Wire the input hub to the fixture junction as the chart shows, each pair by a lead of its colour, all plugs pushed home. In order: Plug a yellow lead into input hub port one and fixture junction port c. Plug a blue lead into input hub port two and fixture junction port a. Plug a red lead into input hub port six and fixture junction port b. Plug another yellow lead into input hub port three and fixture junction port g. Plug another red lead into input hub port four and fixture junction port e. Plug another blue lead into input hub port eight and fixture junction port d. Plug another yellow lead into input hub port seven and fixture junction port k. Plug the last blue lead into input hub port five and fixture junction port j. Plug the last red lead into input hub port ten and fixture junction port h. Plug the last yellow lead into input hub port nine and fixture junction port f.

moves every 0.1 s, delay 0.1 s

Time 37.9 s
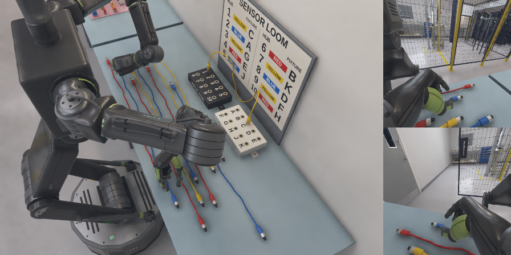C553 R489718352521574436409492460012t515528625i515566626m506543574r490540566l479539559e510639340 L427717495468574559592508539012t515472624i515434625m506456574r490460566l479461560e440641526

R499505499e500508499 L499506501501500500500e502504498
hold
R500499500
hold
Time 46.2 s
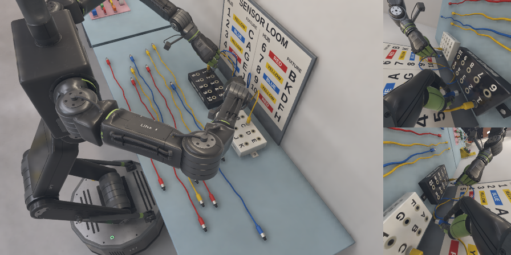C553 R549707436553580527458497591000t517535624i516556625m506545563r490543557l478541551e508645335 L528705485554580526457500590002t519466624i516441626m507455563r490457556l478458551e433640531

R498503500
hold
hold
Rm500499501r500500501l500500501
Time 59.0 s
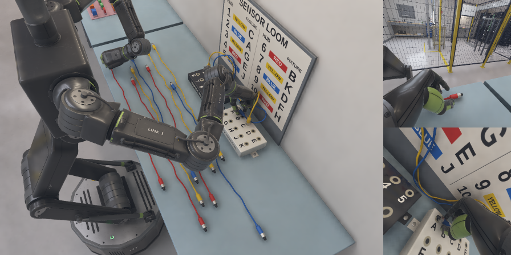C553 R551717432511597479589500546006t514533625i515564626m507544574r491540566l479539560e509670355 L412719510465574558590508543012t515472624i515434625m506456574r490460566l478460559e421643538

Rt501506499
Rt501507499
hold
Rt501505498i501493498
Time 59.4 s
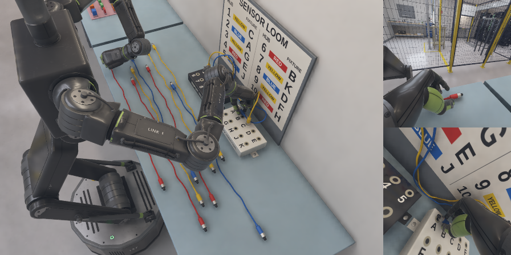C553 R551717432511597479589500546002t514537625i515564626m507544574r491540566l479539560e509670355 L412719510465574558590508543012t515472624i515434625m506456574r490460566l478460559e421643538

Rt502509497i502489497m500500497r500500498l500500498
Rt502510496i502487496r500500497l501500497
Rm500500497
Rt502509497m500500497r500500497l501501497
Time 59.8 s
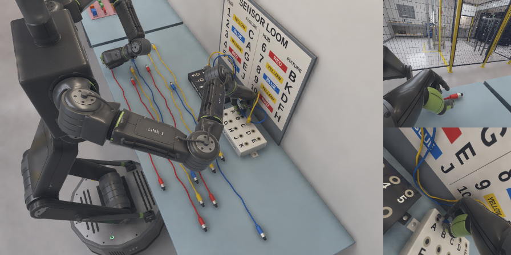C553 R551717432511597479589500546000t514539624i515563626m507544572r491540563l479539557e509670355 L412719510465574558590508543012t515472624i515434625m506456574r490460566l478460559e421643538

Rm500500497r499500497
hold
Rm500500497r500500497l500500498
R499500499t502510497i502487496m500500497l500500498
R499499499m500500497r500501497l500500498
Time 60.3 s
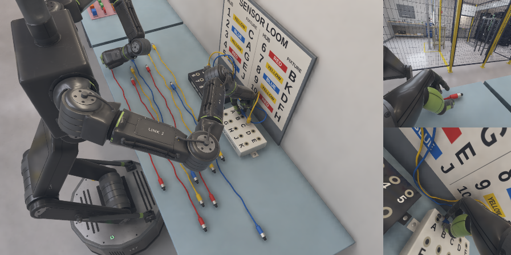C553 R551717432511597479589500546000t514539624i515563626m507544568r490540560l479540554e509670355 L412719510465574558590508543012t515472624i515434625m506456574r490460566l478460559e421643538

R500499499i502486496m500500497l500501498
Ri502487496m500500497
R499497499t501509498i502488497m500500497r500501498l500501498
R498494499t501506498i501492498l500501499
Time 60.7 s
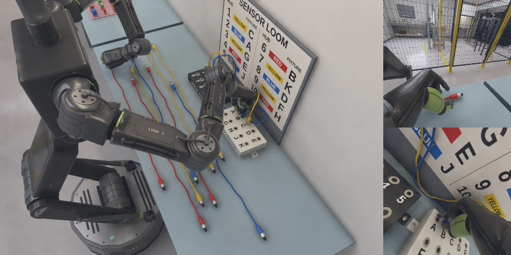C553 R551717432511597479589500546000t515538624i515562626m507545564r490541557l478541552e509670355 L412719510465574558590508543012t515472624i515434625m506456574r490460566l478460559e421643538

R498493499t501505499i501494499m500500501r500501500l500500501
Rt501506498m500500502r500501502
Rm500500503
Ri501494498r500500502l501499501
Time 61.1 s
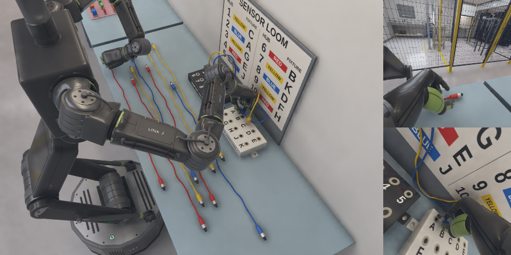C553 R551716432511597479589500546001t514537625i515562626m507544564r490542557l478541552e509669355 L412719510465574558590508543012t515472624i515434625m506456574r490460566l478460559e421643538

R499499499
R497498501
R495496506500499500500
R491493512
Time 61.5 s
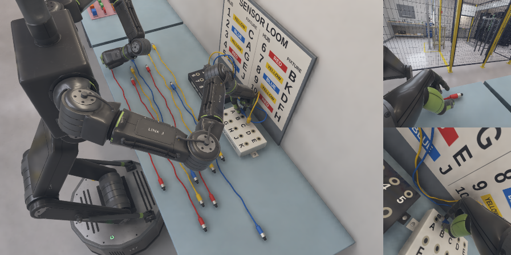C553 R550716433511597479589500546001t514537624i516562626m507544566r490542559l479540553e509669356 L412719510465574558590508543012t515472624i515434625m506456574r490460566l478460559e421643538

R487492517500498500500
R484494522e503496519
R480497525500498500500e502498523
R480498526
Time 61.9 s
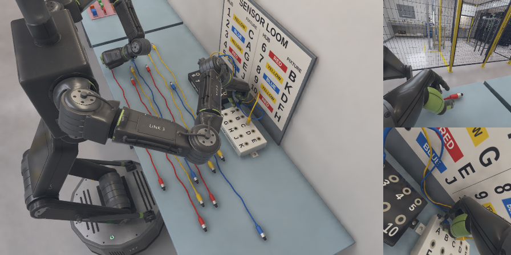C553 R545713441511597479588500548001t515537624i516562626m507544566r490542559l479540553e510669363 L412719510465574558590508543012t515472624i515434625m506456574r490460566l478460559e421643538

R480499524500498500500
R483500521
R485502517500499500500
R488504514500499500500
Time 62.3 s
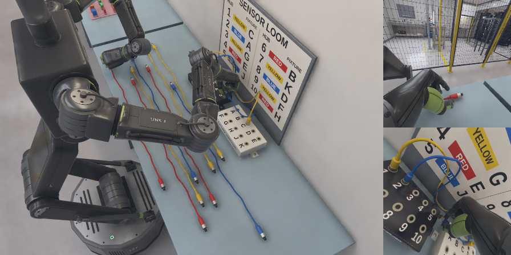C553 R537713452512597479587500550001t515538624i516562626m507545566r490542559l479540553e509670372 L412719510465574558590508543012t515472624i515434625m506456574r490460566l478460559e421643538

R491506511500498500500
R493506508
R495505504
R497504502
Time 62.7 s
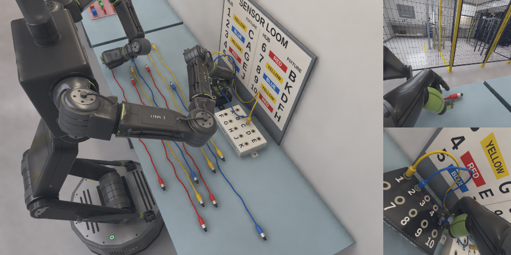C553 R533716457512597479586501552001t515538624i516562626m507545566r490542559l479540553e508672376 L412719510465574558590508543012t515472624i515434625m506456574r490460566l478460559e421643538

hold
hold
hold
R499501499i501493498
R499502499t500505499i501494499
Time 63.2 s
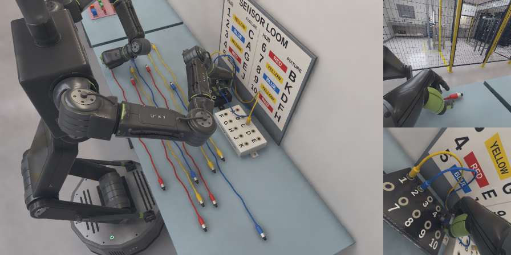C553 R533717457512597479586500552001t515537624i516562626m507545566r490542559l479540553e508672376 L412719510465574558590508543012t515472624i515434625m506456574r490460566l478460559e421643538

Rt500502500i500498500
Rt500499500i500501500
Rt500497500i500504500
Rt500495500i500506500
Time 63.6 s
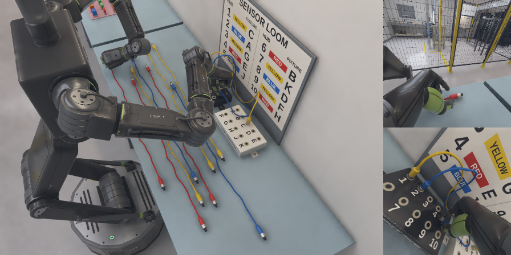C553 R533717457513597479586500552002t514537625i515563626m507545566r490542559l479540553e508673377 L412719510465574558590508543012t515472624i515434625m506456574r490460566l478460559e421643538

Ri500505500
Ri500505500
Rt501496500i500505500
R500501498501500501500
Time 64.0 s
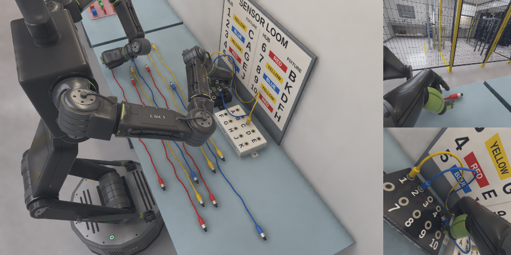C553 R533717457512597479586500552006t514534624i515566625m507545566r490542559l479540553e508673377 L412719510465574558590508543012t515472624i515434625m506456574r490460566l478460559e421643538

R500500497506500504500t501496500
R500498496512500506500
R501497495514500507500t501496500i499498500m499499508r500498507l500499506
R502496495515500507500t501498500e500503475
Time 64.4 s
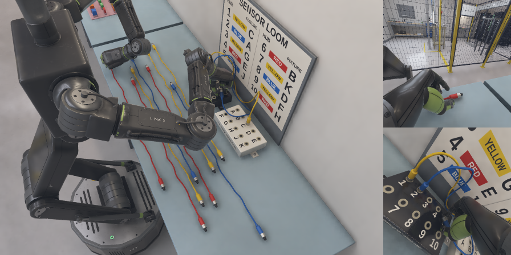C553 R533717457506599491585500552011t515530624i515569625m507544566r490542559l479540553e508675370 L412719510465574558590508543012t515472624i515434625m506456574r490460566l478460559e421643538

R502495495515500507500t500499500i499496500
R501496496515500507500t500502500i500499500
R501498496515500507500t500508499i501495499m500500499r500500499l500500499
R501500496514500507500t500502500i500498500m500500501r499500500l500500501
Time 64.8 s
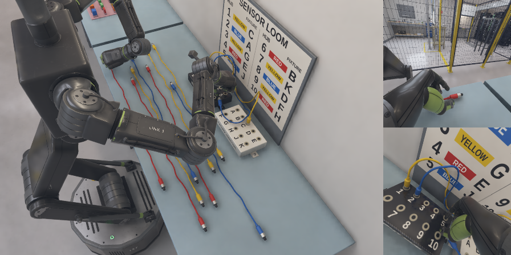C553 R533716456496599513586497551010t515530624i515566625m506543574r490540566l479539559e506677359 L412719510465574558590508543012t515472624i515434625m506456574r490460566l478460559e421643538

R501500496514500507500t501505499i501493499m500500499r500500499l500500499
R501500496515500507500t500496501i500500501m500500501r500500501l500500501
R501500496515500507500
R500501496515500507500
